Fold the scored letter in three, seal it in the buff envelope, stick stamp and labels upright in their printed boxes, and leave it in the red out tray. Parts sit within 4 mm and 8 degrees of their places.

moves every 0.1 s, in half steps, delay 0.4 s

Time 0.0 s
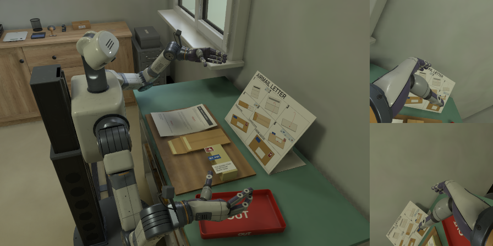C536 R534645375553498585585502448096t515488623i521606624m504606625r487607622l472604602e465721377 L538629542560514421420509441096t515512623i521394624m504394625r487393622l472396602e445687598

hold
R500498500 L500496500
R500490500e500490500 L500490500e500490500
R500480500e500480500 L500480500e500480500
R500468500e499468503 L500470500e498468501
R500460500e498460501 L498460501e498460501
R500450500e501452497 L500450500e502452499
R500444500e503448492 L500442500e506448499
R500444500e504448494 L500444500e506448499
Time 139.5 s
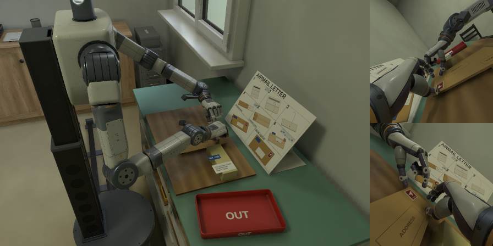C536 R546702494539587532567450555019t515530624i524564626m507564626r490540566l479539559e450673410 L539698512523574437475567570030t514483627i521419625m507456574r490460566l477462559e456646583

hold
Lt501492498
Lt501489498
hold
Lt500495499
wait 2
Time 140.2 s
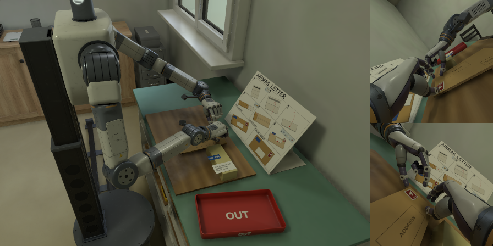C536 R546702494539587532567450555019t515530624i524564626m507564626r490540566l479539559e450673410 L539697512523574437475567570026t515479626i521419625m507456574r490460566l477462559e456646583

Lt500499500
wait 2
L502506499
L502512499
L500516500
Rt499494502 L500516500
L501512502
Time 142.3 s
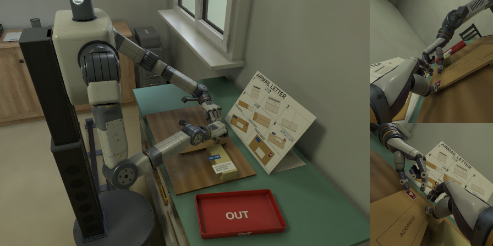C536 R546702494539587531567450555019t515530624i524564626m507564626r490540566l479539559e450673410 L540701511523574437475567570019t516472625i521419625m507456574r490460566l477462559e456647580

Lt500495499
R497498499 L500500500t500493498
R495480498 L501498502t500491498
R488466492500502500500 L500490504t500496500
R478458485501504497500t500501501 L496478506t500503502
R458464475504508494500t500505500 L489472500503498501500t500506502
R439470459505512491500 L480474494509498505500t500505501
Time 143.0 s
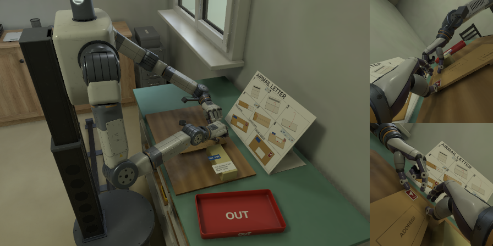C536 R546701494538587531567450555022t515527624i524564626m507564626r490540566l479539559e450673410 L540701511523574437475567570015t515468623i521419625m507456574r490460566l477462559e456647581

R422478447506514489500t500504499 L469480485517496508500
R421482439506516489500 L462484482523496507500
R429486433508518488500 L458488479526496509500t500501500e498456545
R445492424507520486500 L457490477526496510500
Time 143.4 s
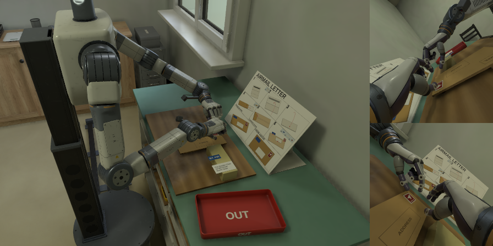C536 R542695491541586531568449552023t515526625i524564626m507564626r490540566l479539559e444673409 L539698511523575438475566570015t515468624i521419625m507456574r490460566l477462559e455646584

R462500414508520483500 L457490475524494511500
R477506407508522483500 L457490475524494511500
R485512406508522483500 L466492482519496509500
R488516413509520485500 L481496491511498504500
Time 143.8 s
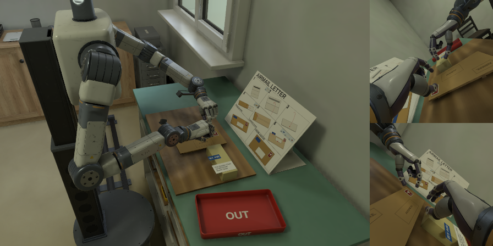C536 R528691479550581530569441543019t515530624i524564626m507564626r490540566l479539559e420669407 L532695509520584449469555578018t515471624i521419625m507456574r490460566l477462559e454639593

R497520438506516489500 L493500499
R508526468504510494500
R514524492
R513516499 L503500501
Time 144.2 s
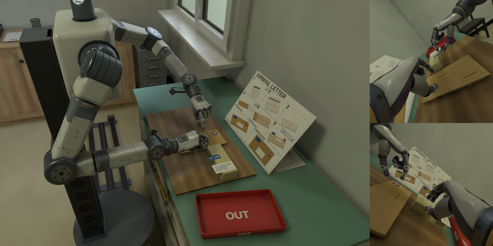C536 R522691459564572526567431527019t515530624i524564626m507564626r490540566l479539559e400660407 L523693504515592465463538585018t515471624i521419625m507456574r490460566l477462559e461622598

hold
hold
hold
hold
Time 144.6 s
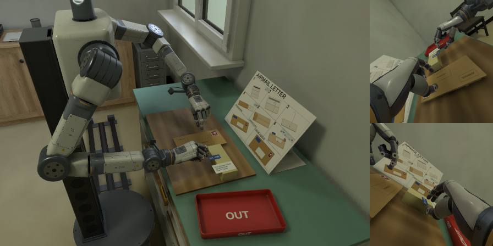C536 R523695453569569524565427522019t515530624i524564626m507564626r490540566l479539559e400661408 L523693505515593465463538585018t515471624i521419625m507456574r490460566l477462559e461622598

R501502502
Lt502492495i497511502
R500500500499500498500 Lt505483478i496531500
Lt506485459i497530499
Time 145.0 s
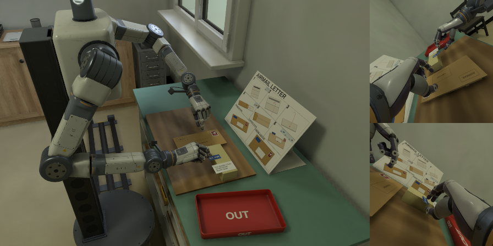C536 R524696453569569524565427522019t515530624i524564626m507564626r490540566l479539559e401661409 L523693504515593465463538585018t515471624i521419625m507456574r490460566l477462559e461622598

Lt504491464
Lt501502479i500507498
Lt500503493i500505499
Lt500502497i500504499
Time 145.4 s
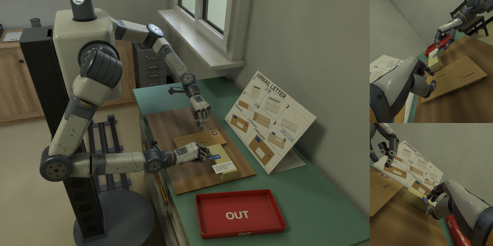C536 R524696453569568524565427522019t515530624i524564626m507564626r490540566l479539559e401661409 L523693504515593465463538585000t518458612i517437627m507456574r490460566l477462559e461622598

hold
Li500499500
R503502501 Lt500500499i500499500
R513508505
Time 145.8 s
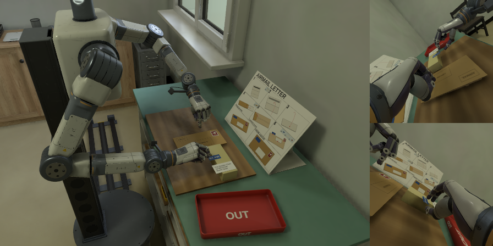C536 R524696453569568523565427522019t515530624i524564626m507564626r490540566l479539559e400661409 L523693504515593465463538585000t521455582i517452625m507456574r490460566l477462559e461622598

R524514509 Li500501500
R529514511
R529514511 Li500501500
R526508509 Li500499500
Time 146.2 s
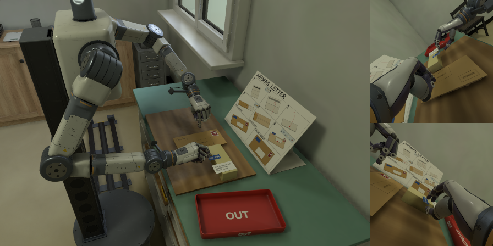C536 R524696453569568523565427522019t515530624i524564626m507564626r490540566l479539559e401661409 L523693504515593465463538585000t521456581i517453624m507456574r490460566l477462559e461622598

R518504507
R511500504
hold
Li500498501
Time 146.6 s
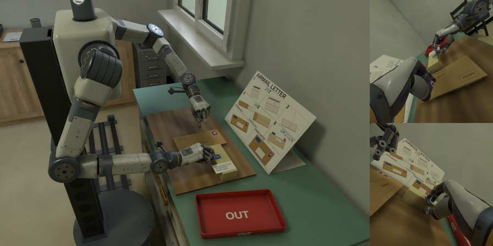C536 R530699455569568523565427522019t515530624i524564626m507564626r490540566l479539559e407665411 L523693504515593465463538585000t521456580i517453624m507456574r490460566l477462559e461622598

hold
hold
hold
hold
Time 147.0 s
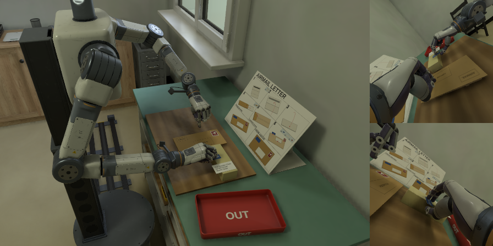C536 R532699456569568523565427522019t515530624i524564626m507564626r490540566l479539559e408666411 L523693504515593465463538585000t521456580i518454624m507456574r490460566l477462559e461622598

Re501500493
hold
Re503498488
hold
Re507498486
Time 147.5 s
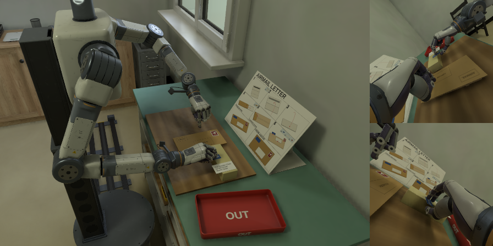C536 R532699456569568523565427522019t515530624i524564626m507564626r490540566l479539559e408666411 L523693504515593465463538585000t521456580i518452625m507456574r490460566l477462559e461622598

hold
Re508496483
Re509496481
Re511496476
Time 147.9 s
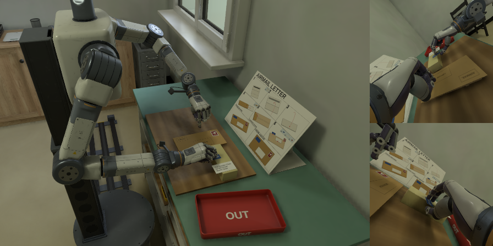C536 R532699456569568524565427522019t515530624i524564626m507564626r490540566l479539559e409666410 L523693504515593465463538585000t521456580i518452625m507456574r490460566l477462559e461622598

Re512496473
Re518492466
Re525490457
Re536486443
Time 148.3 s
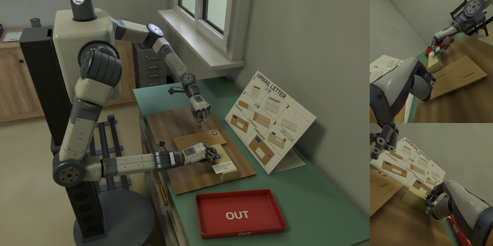C536 R532699456569568523565427522019t515530624i524564626m507564626r490540566l479539559e410665406 L523693505515593465463538585000t521456580i518452625m507456574r490460566l477462559e461622598

Rt500504500i500494500m500494500e534486448
R499498498
R497496499i500494500m500494500
R496494500t500504500i500493499m500494499
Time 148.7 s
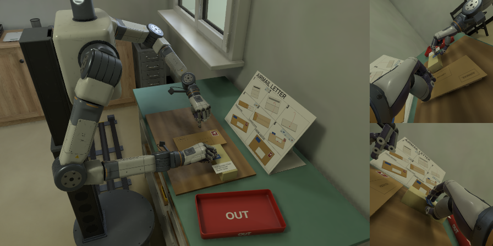C536 R531699456569568523565427522019t515530624i524564626m507564626r490540566l479539559e413664400 L523693504515593465463538585000t521456580i518452625m507456574r490460566l477462559e461622598

Ri500494500m500494500
R498496501t500504500i500494500m500495500
R497496499t500504500i499496500m500495500
R497494499t500505500i499500499m500500499
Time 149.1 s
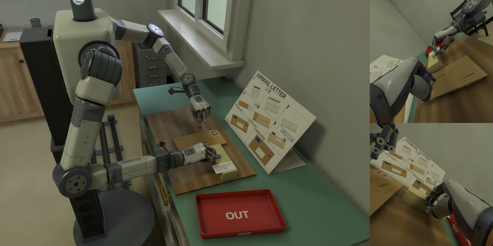C536 R531699456569568523565427522010t515533624i524559626m507559626r490540566l479539559e417662393 L523693504515593465463538585000t521456580i518452625m507456574r490460566l477462559e461622598

R497496499t500505500
R497496499t500503499i499496499m499497499
R497488497t501505497i499493498m499494498r500500498l500500498e498496494 L501500502502500499500
R495476498t501506497i499492498m499493498r500500497e493494494
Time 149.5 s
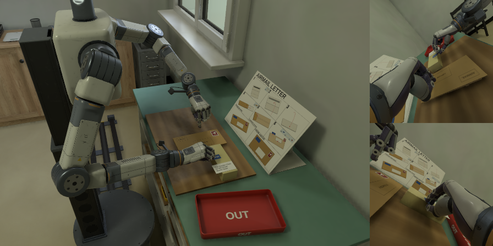C536 R531698456569568523565427522001t515537624i524553626m507553626r490540566l479539559e416662394 L523693504515593465463538585000t521456580i518452625m507456574r490460566l477462559e461622598

R495468498t501507497l501500497e487494499 L500500500
R493464499t500508498i499496499r500500497
R490466507r500500497l501501498
R482472519m500497499l500500498
